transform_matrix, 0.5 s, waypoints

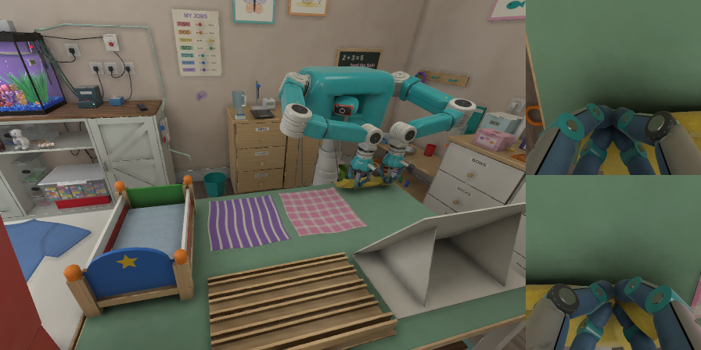R 386 -90 33, -1 0 -100, -71 -70 0, 5, tips 0 -10 124, 10 0 124, 0 9 124, -10 0 124. L 388 57 32, 0 0 -100, 70 -72 0, 1, tips 0 7 124, 9 0 125, 0 -7 125, -6 0 123. Base. Camera 1100 -691 546, -84 23 -50, 25 97 3
right matrix: 0.701 -0.713 -0.006 0.386 -0.713 -0.701 0.005 -0.090 -0.008 0.001 -1.000 0.033; gripper: 0.005; thumb: 0.000 -0.010 0.124; index: 0.010 0.000 0.124; middle: 0.000 0.009 0.124; ring: -0.010 0.000 0.124
left matrix: 0.715 0.699 0.003 0.388 0.699 -0.715 0.005 0.057 0.006 -0.001 -1.000 0.032; gripper: 0.001; thumb: 0.000 0.007 0.124; index: 0.009 0.000 0.125; middle: 0.000 -0.007 0.125; ring: -0.006 0.000 0.123
base: 0.000 0.000 0.000

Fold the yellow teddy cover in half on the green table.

right matrix: 0.701 -0.713 -0.003 0.435 -0.713 -0.701 0.005 -0.091 -0.006 -0.002 -1.000 0.022; gripper: 0.000; thumb: 0.000 0.011 0.112; index: -0.017 0.000 0.105; middle: 0.000 -0.016 0.106; ring: 0.018 0.000 0.105
left matrix: 0.715 0.699 0.008 0.436 0.699 -0.715 0.003 0.057 0.008 0.003 -1.000 0.023; gripper: 0.000; thumb: 0.000 -0.011 0.112; index: -0.019 0.000 0.105; middle: 0.000 0.021 0.104; ring: 0.018 0.000 0.106
